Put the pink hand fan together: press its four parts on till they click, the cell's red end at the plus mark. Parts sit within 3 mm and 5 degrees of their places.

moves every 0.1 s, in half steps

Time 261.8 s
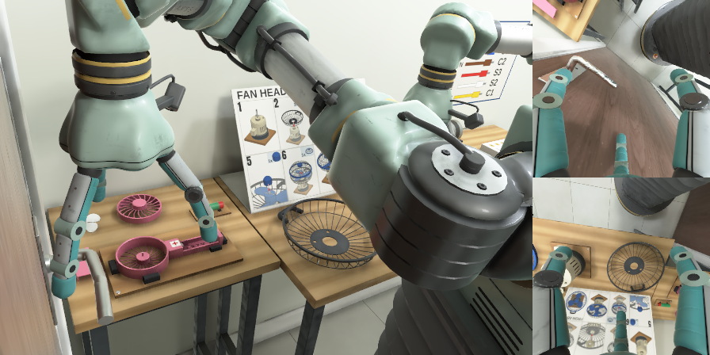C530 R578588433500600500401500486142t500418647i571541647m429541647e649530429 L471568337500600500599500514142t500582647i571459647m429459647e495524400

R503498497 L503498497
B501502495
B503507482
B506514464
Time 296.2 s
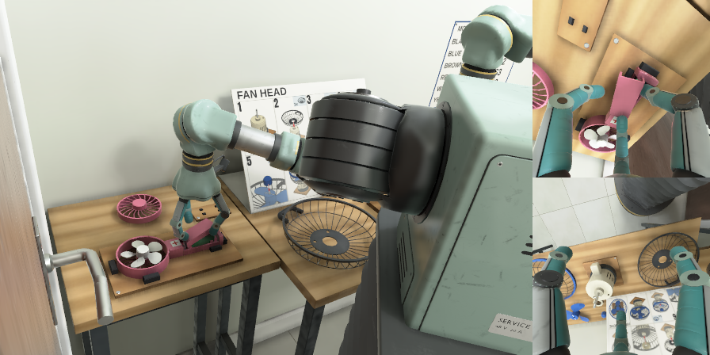C530 R600588441500600500402500522142t500418647i571541647m429541647e663530413 L476639432498600498600502497055t500538647i531482646m471484643e545594428

L503532502
hold
hold
hold
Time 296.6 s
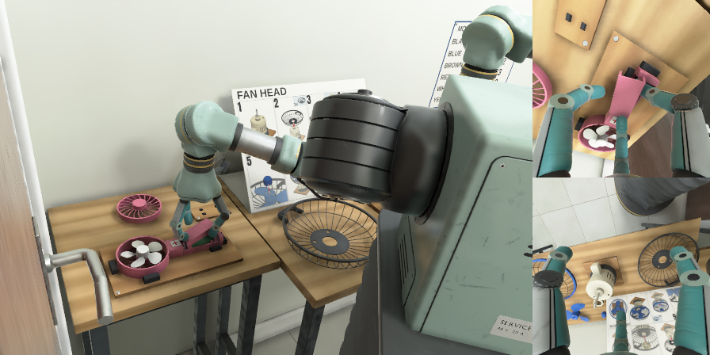C530 R600588441500600500402500522142t500418647i571541647m429541647e663530413 L476639432497600497600503498054t500537647i530483646m472484641e545595427

L505522503504506493500
L506516501502510492500
L507508500499516490500
L508504498496518491500
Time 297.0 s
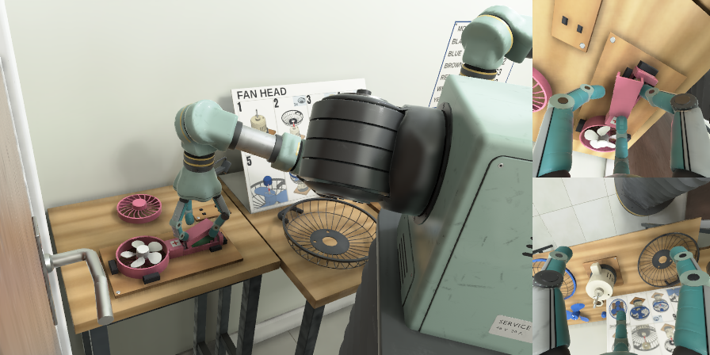C530 R600588441500600500402500522142t500418647i571541647m429541647e663530413 L476639432499600496600501493053t500536647i530483646m471484642e545594428

L509502496494520490500
L507500495492520490500i501499501m498498504
L506500494491520492500
L506500494491518492500m498499502
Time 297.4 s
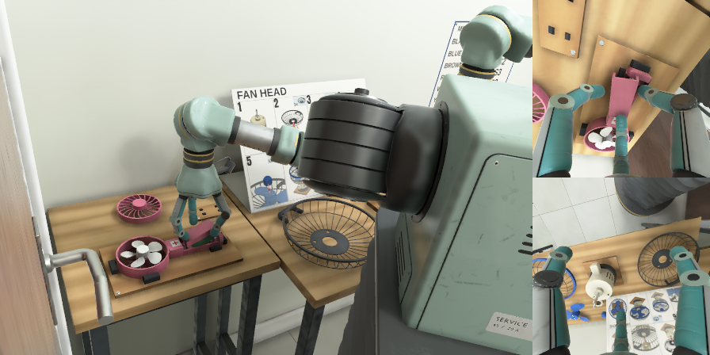C530 R599588441500600500402500522142t500418647i571541647m429541647e663530413 L477639432502599490598496482054t500536647i531482647m471484645e545590430

Lm497498502
Lm496498502
Lm496498502
Lm497498502
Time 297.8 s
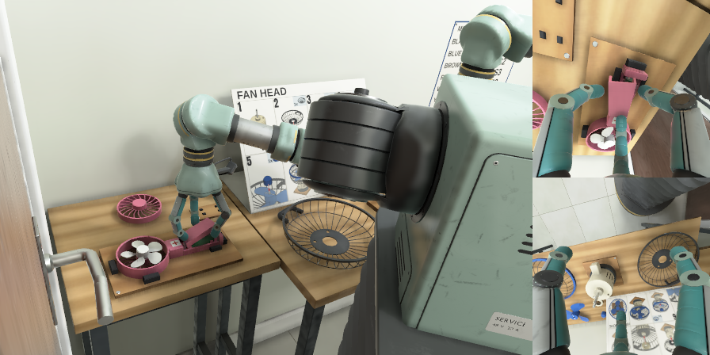C530 R599588441500600500402500522142t500418647i571541647m429541647e663529413 L478639432503599487597494477056t500536647i532482647m469482647e544589431

hold
L502500497500500500500
hold
hold
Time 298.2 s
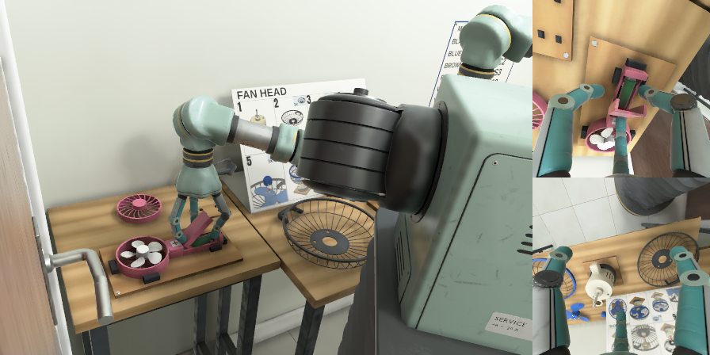C530 R599588441500600500402500522142t500418647i571541647m429541647e663529413 L478639432504599487597493477058t500536647i532482647m466480648e544589431

Lm501502500
hold
L505498499500504500500m502503499
L508498498500506500500
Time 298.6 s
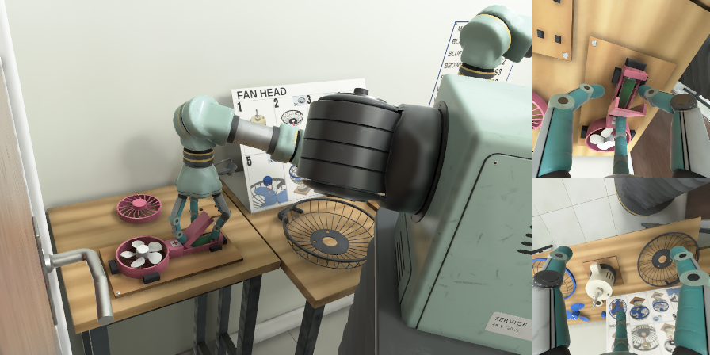C530 R599588441500600500402500522142t500418647i571541647m429541647e663529413 L478639431503599486597494477058t500536647i532482647m467480648e545589431

L513498498500510500500m502504499
L515498497503510499500m503504499
L517498498503512499500m504505498
L516500500501512498500
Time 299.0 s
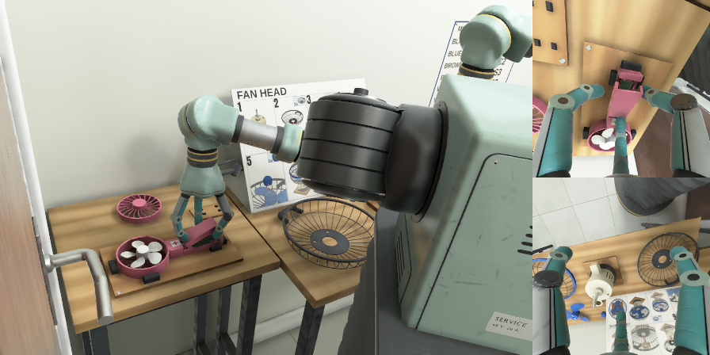C530 R599588441500600500402500522142t500418647i571541647m429541647e663529413 L479638431502599487595494471057t500536647i532482647m467480647e547589430

L514502499501510498500m504506499
L510502499501508498500m504504499
L508502498
hold
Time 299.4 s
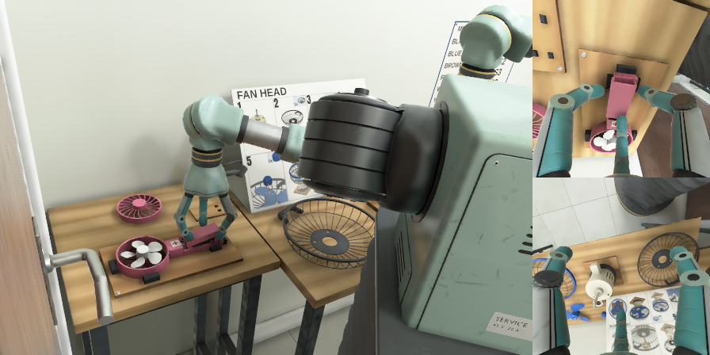C530 R599588441500600500402500522142t500418647i571541647m429541647e663529413 L481638432501599486594494466055t500536647i532482647m469484645e549589430

hold
Lm503501501
Lm503501501
hold
Lm502500502
hold
Lm501499502
L501502498t500501500i501500500m499498502
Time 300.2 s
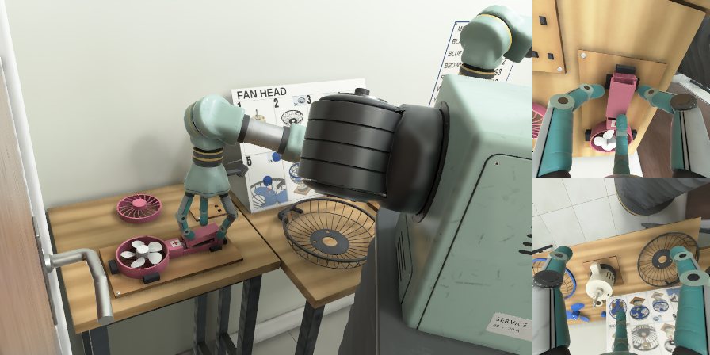C530 R599588441500600500402500522142t500418647i571541647m429541647e663529413 L481638432501599486594494466054t500536647i532482647m471484646e549589430

L501496498m499497501
L500490496503492495500m498497501
L496484491508476491500t500501500e482472519
L494484487510460487500m497498501e466464526
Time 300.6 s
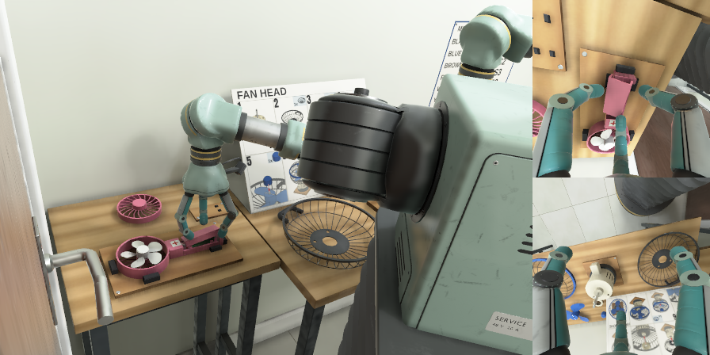C530 R599588441500600499402500522142t500418647i571541647m429541647e663530413 L481637431505599488596492472057t500537647i532482647m469481647e548587431

L493486484510448483500m498500500e454466527
L493496484508450482500m499500499e451478520
L494506487506462485500
L498516492
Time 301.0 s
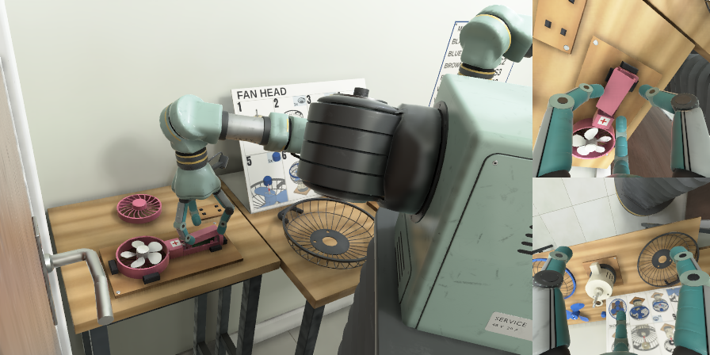C530 R599588441500600500402500522142t500418647i571541647m429541647e663529413 L480637429517599496599483497058t500537647i532482647m468481647e541582435

L500518496500492496500
L502514497
hold
hold
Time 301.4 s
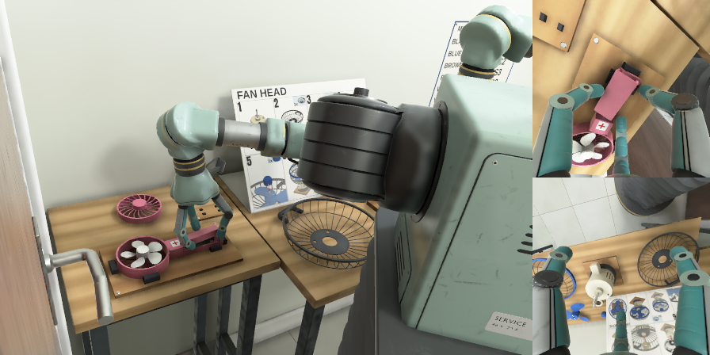C530 R599588441500600500402500522142t500418647i571541647m429541647e663529413 L480640429518598496598482499058t500537647i532482647m468481647e539585434

hold
L499498502495500497500
L497500505488502493500
L496500507479504488500
L495500504476504486500
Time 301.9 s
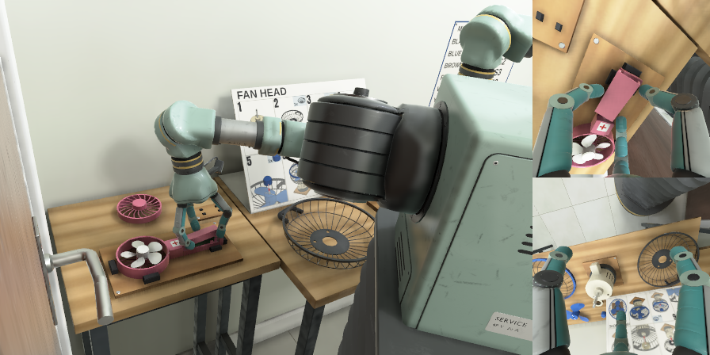C530 R599588441500600500402500522142t500418647i571541647m429541647e663529413 L480640430521597490598479499058t500537647i532482647m468481647e537584435

L496500502474504485500
L497500501474504485500
hold
L501496498491502495500
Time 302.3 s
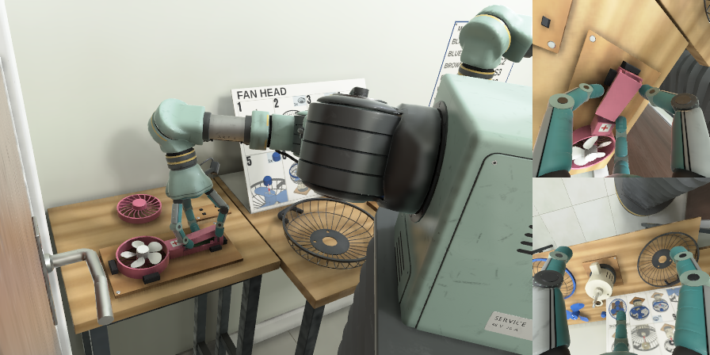C530 R599588441500600500402500522142t500418647i571541647m429541647e663529413 L479640430529592476595470501058t500537647i532482647m468481647e532581437

L502496497
hold
hold
Lt500495500i494503500m504503500
hold
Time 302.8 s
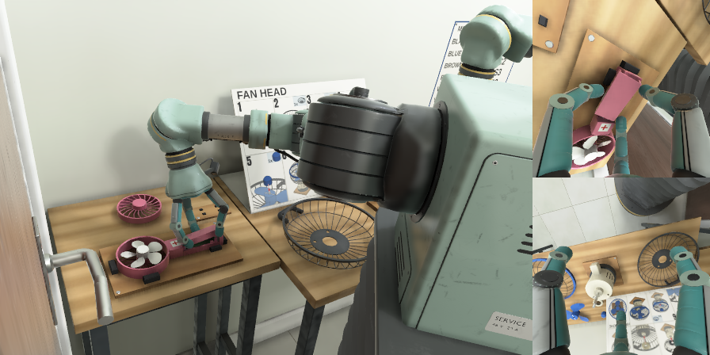C530 R599588441500600500402500522142t500418647i571541647m429541647e664529413 L480640430530592475595470501056t500536647i531482647m468482647e531581437

Lt500494500m504503500
Lt500495500i496502499m504502500
Lt500498499m502501499
Lt500496498i493505497m505503498
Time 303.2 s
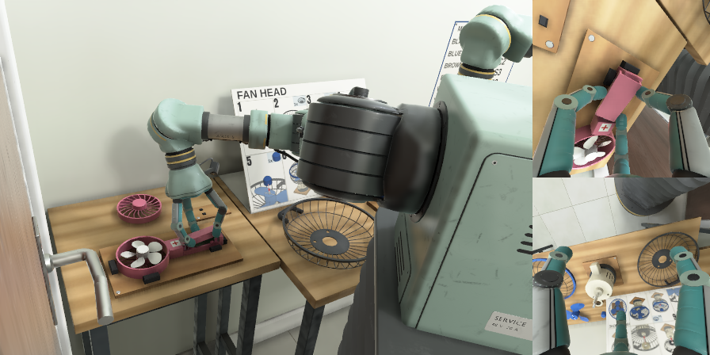C530 R599588441500600500402500522142t500418647i571541647m429541647e663529413 L479640430530592475595470501047t500531647i527484647m473485647e531581437

hold
Lt500495499i493505498m505502499
hold
hold
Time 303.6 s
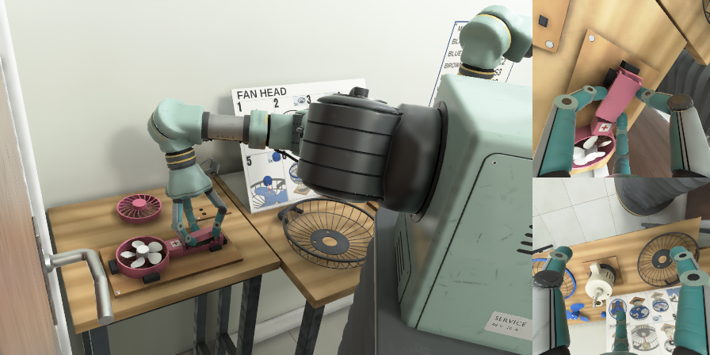C530 R599588441500600500402500522142t500418647i571541647m429541647e663529413 L479640430530592475595470501044t500530646i527484647m475487645e531581437

L501494498i493505498
L500492500
L497486501502500501500
L496478500504500505500
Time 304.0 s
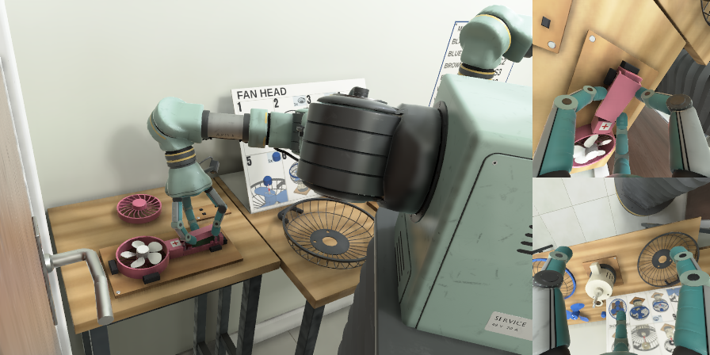C530 R599588441500600500402500522142t500418647i571541647m429541647e663529413 L479639430529592475595470501043t500530646i527484647m475487646e531580437

L498474496508500514500
L501474491514500524500
L506480485517498533500
L508484482522498538500
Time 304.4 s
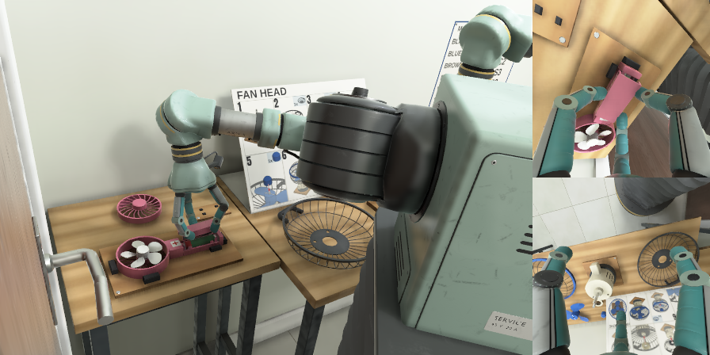C530 R599588441500600500402500522142t500418647i571541647m429541647e664529413 L479636429516597482599483500043t500530646i527484647m475487646e537582436

L510488483522500538500
L507494483520500537500
L505498487517500531500e554554455
L504502489513500521500
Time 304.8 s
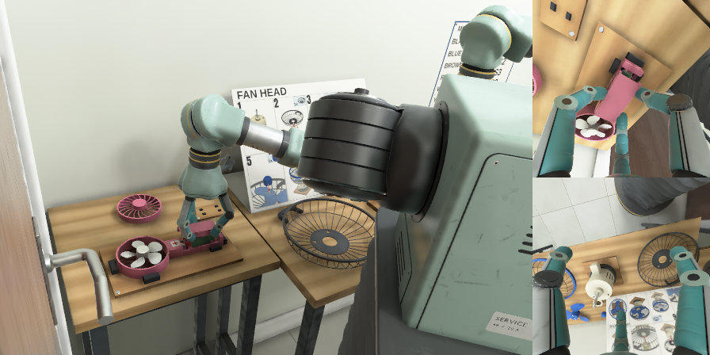C530 R599588441500600500402500522142t500418647i571541647m429541647e663529413 L479636427496600494600504499043t500530646i527484647m475487646e548592428

L504500493509500512500
L503500495503500506500
hold
hold
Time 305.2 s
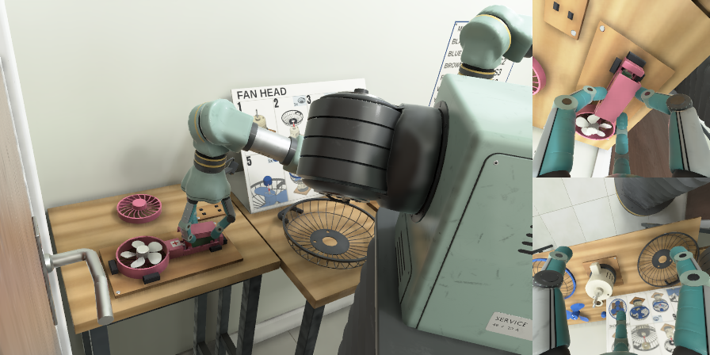C530 R599588441500600500402500522142t500418647i571541647m429541647e663529413 L479636427492600496600508499043t500530646i527484647m475487646e551595426

hold
L501506498501500498500
L503514499502500497500
L503516499
L503510499502500497500
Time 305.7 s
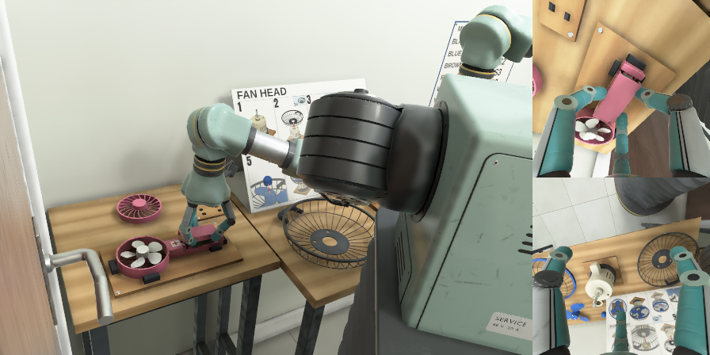C530 R599588441500600500402500522142t500418647i571541647m429541647e663529413 L480638427493600497600507499043t500530646i527484647m475487646e551596425

L503504499502500497500
L503502499503500495500
L501502498504500493500
L499504497506500490500
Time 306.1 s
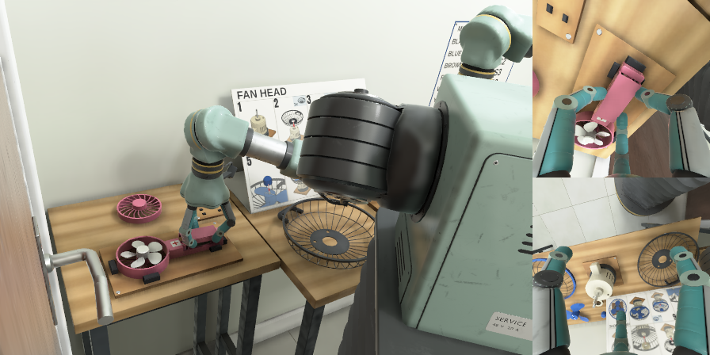C530 R599588441500600500402500522142t500418647i571541647m429541647e663529413 L480639427496600498600504499043t500530646i527483647m475487646e550596425

L498506496506500490500
L498508496505500491500
L499506497503500495500
L499502497
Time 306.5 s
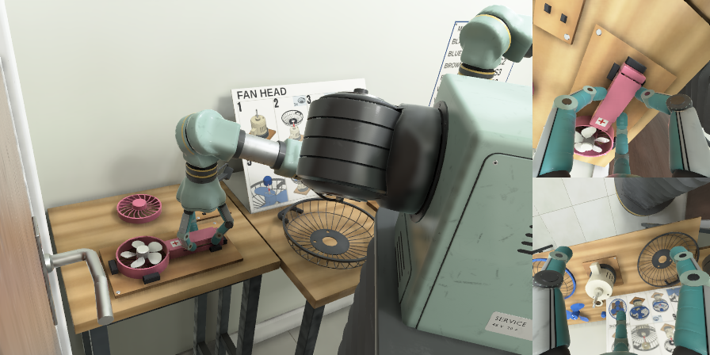C530 R599588441500600500402500522142t500418647i571541647m429541647e663529413 L480641427501600501600499499043t500530646i526483647m475487646e548595427

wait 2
L502498497t500498499i495504498m502500499
Lt500499500i498501500m501500500
Lt500501500i501500500m499500500
Lt500502500i502499500m498499500
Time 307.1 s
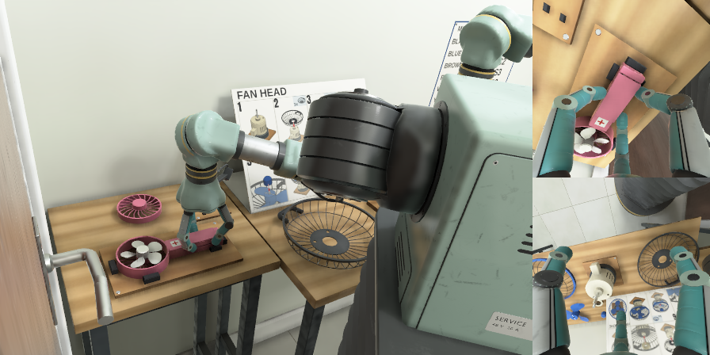C530 R599588441500600500402500522142t500418647i571541647m429541647e663529413 L480641427501600501600499499045t500531646i528483647m474487646e547595427

Lt500504500i503499500m497498500
Lt500504500i503498500m496497500
hold
Lt500502500i502500500m497497501
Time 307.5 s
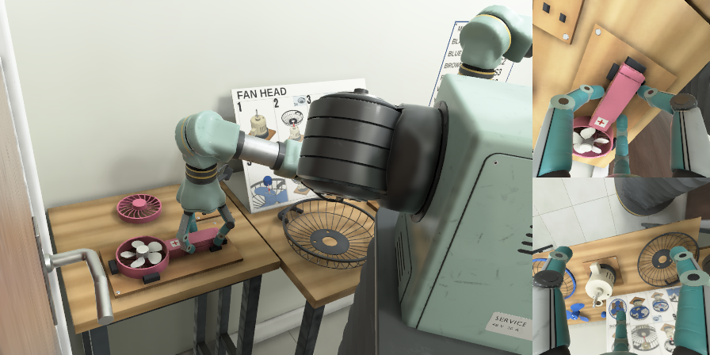C530 R599588441500600500402500522142t500418647i571541647m429541647e663529413 L480641427501600501600499499054t500535646i531481647m470484646e547595427

hold
L501496498
L501492498i500500499m499499500
L501476498499500502500
L501462498
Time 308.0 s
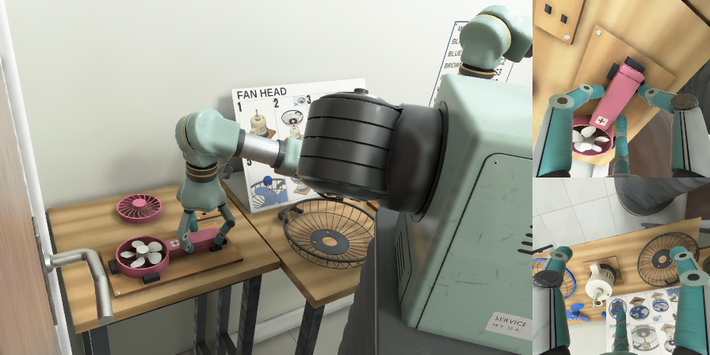C530 R599588441500600500402500522142t500418647i571541647m429541647e663529413 L480640427501600501600499499056t500536646i531482646m469482646e547594427

L498462503498500503500
L494474510
L485490521
L480498530
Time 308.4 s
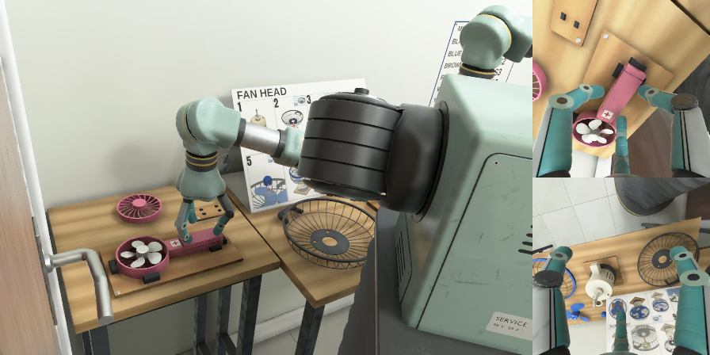C530 R599588441500600500402500522142t500418647i571541647m429541647e663529413 L478636430500600500600500499056t500536646i531482646m469482646e547591429

L482502527
L487504518
hold
hold
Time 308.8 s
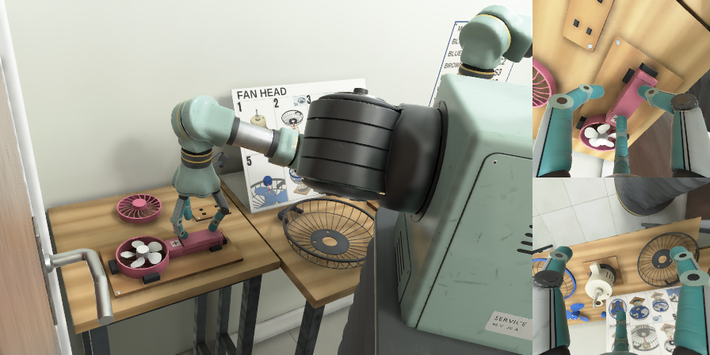C530 R599588441500600500402500522142t500418647i571541647m429541647e663529413 L476637433500600500600500499056t500536646i531482646m469482646e544592429

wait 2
L504504498
L504510498
L504516498
L502518497
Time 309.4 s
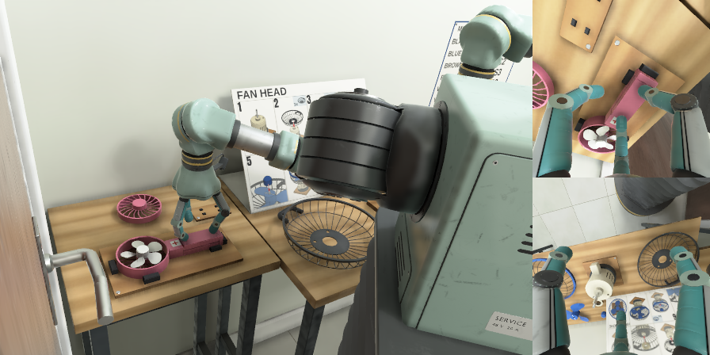C530 R599588441500600500402500522142t500418647i571541647m429541647e663529413 L476638433500600500600500499056t500536646i531482646m469482646e544594428

L502526497
L501534498m500500501
L501534498t500501501
Li499501500
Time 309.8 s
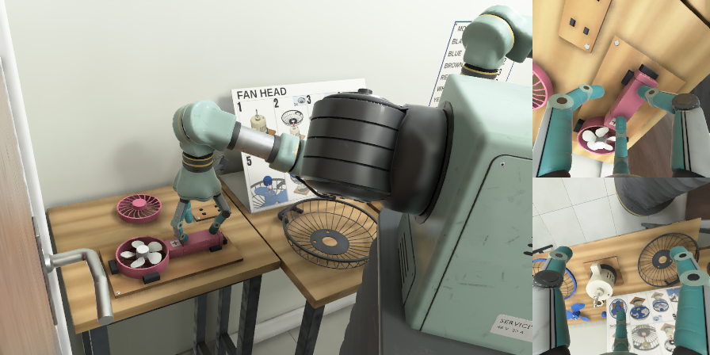C530 R600588441500600500402500522142t500418647i571541647m429541647e663530413 L477639433500600500600500500056t500535645i531482646m468481645e544595428

Lt500501501
hold
hold
L495492501503502499500
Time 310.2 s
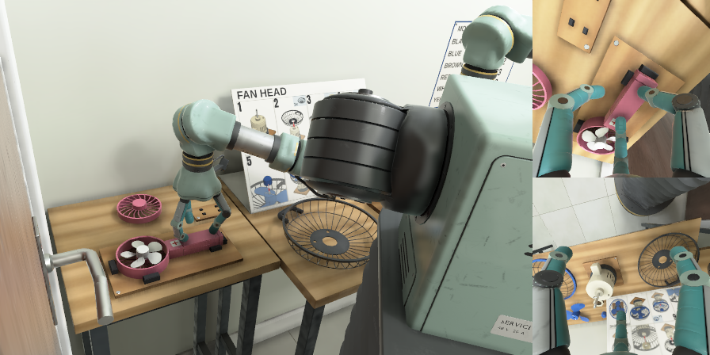C530 R600588441500600500402500522142t500418647i571541647m429541647e663530413 L477639433500600499600500500055t500535645i530482646m468481645e544595428

L487458506503506499500t500509503i507496501m493497503
L460444525504518500500t500524503i521488502m480490503
L435444540503530502500t500532500i528484500m473485500
L415468554502538501500t500526499i524486499m478487499e416464529
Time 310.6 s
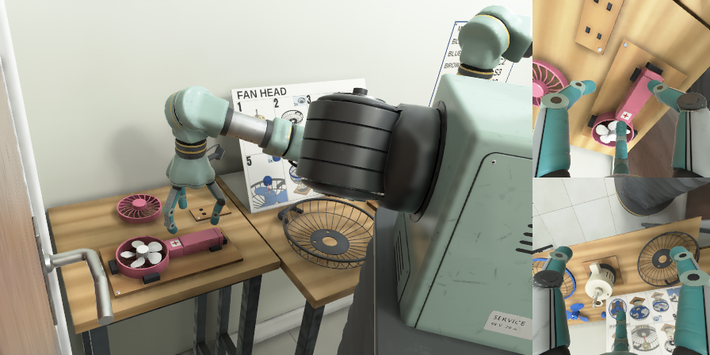C530 R599588442500600499402500522142t500418647i571541647m429541647e663529413 L471633437501600500600499491095t500556648i548473649m452472648e539588433

L406486561502542501500e406478519
L402496565502544501500m495497499
L401500567502544501500
L402500568502544501500
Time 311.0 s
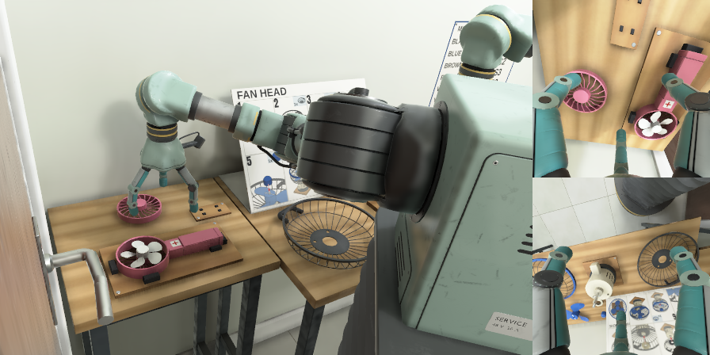C530 R599588441500600500402500522142t500418647i571541647m429541647e663529413 L455632448501600500594499467124t500570647i561465647m440465647e523584435

L408504562502542501500
L429516546502532501500
L453526528502522501500
L479526513
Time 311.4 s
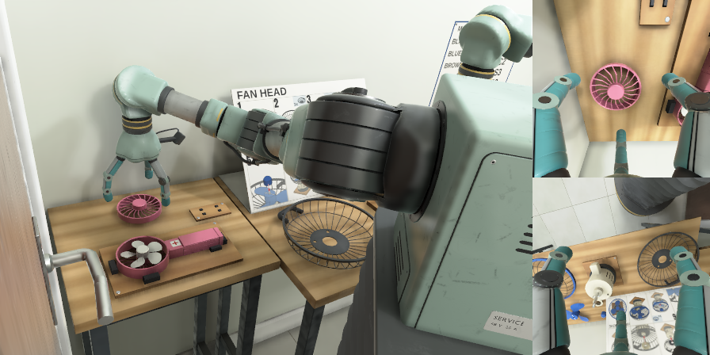C530 R599588441500600500402500522142t500418647i571541647m429541647e664529413 L442634457501600500586499449125t500571647i561465647m439465647e507584433

hold
hold
hold
hold
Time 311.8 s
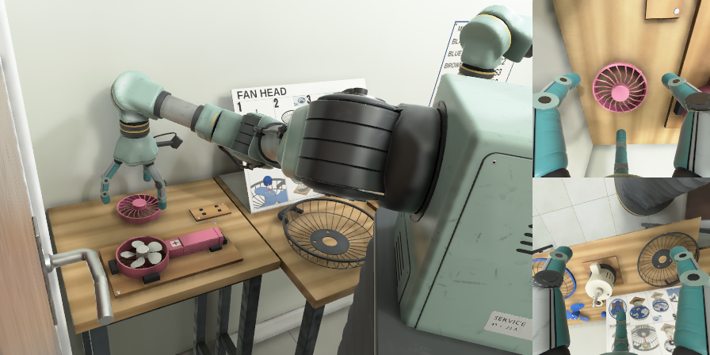C530 R599588441500600500402500522142t500418647i571541647m429541647e664529413 L441637458500600500585500447125t500571647i561465647m439465647e505585432

L501516498t500495500i497502500m503502500
L500534500499500502500t500494500i491505500m508505500
L500546500m504502500
L501540498i496502500m504502500
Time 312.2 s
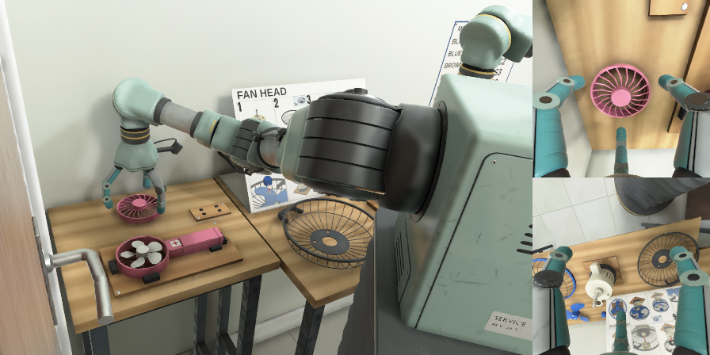C530 R599588441500600500402500522142t500418647i571541647m429541647e664529413 L440641458500600500585500447112t500565647i554468647m445468647e505588431

L501528498i498501500m503502500
L502516497502500501500t500499500i499501500
Lt500497500
L502500497t500499500i499501500
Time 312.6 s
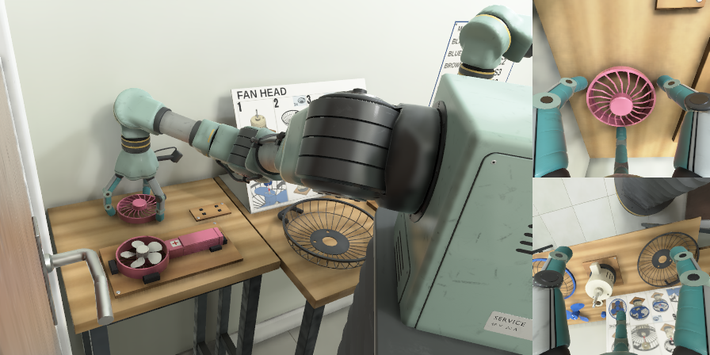C530 R599588441500600500402500522142t500418647i571541647m429541647e664529413 L440646458499600500585500447107t500564647i553470647m447470647e505591429

Lt500496500i494504500m506503500
Lt500498500i499500500m501500500
Lt500496500i496502500m504502500
Lt500499500i503498500m497499500
Lt500497500i497502500m503502500
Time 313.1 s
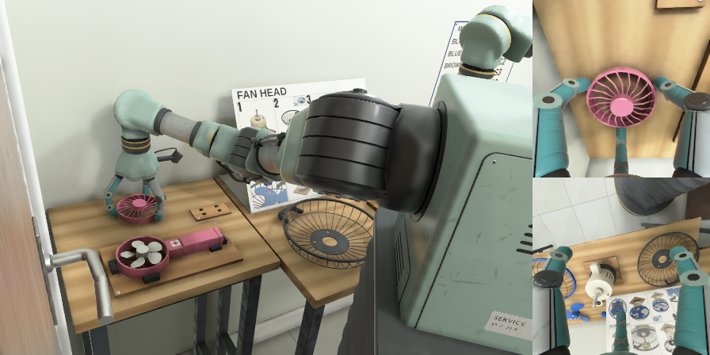C530 R599588441500600500402500522142t500418647i571541647m429541647e664529413 L440646458499600500585500447101t500560647i550471647m450471647e505591429

Lt500496500
Lt500495500
Lt500499500i499501500m501500500
Lt500497500i494503500m506503500
Lt500494500i490506500m510506500
hold
Li491505500m508505500
L504492498
L504468498t500493500
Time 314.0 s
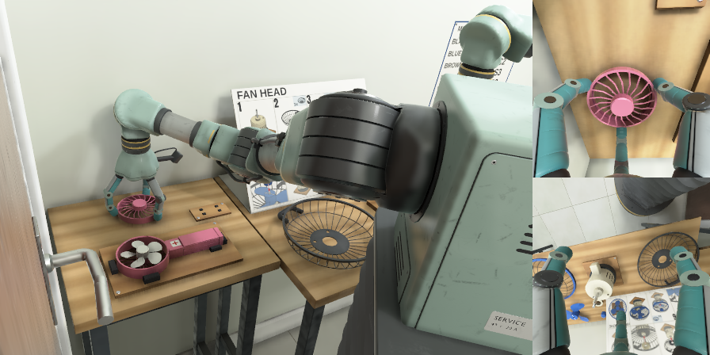C530 R599588441500600500402500522142t500418647i571541647m429541647e664529413 L440646458499600500585500447095t500557647i548473647m452473647e505591429

L504438493
L509414473
L515410446
L527432411
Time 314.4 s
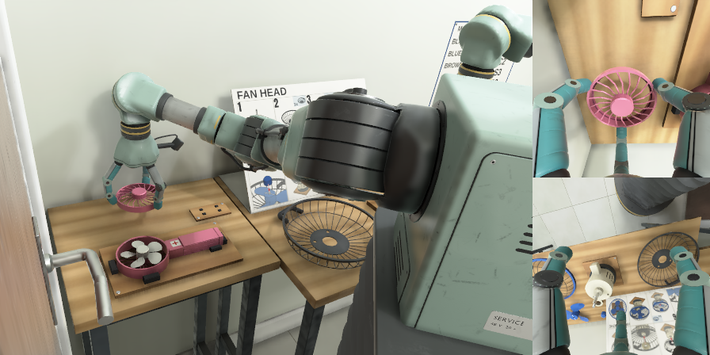C530 R599588441500600500402500522142t500418647i571541647m429541647e664529413 L441635455499600500585501447095t500557647i548473647m452473647e508585433

L533462387
L539486370
L539496365
L540496364e534490509
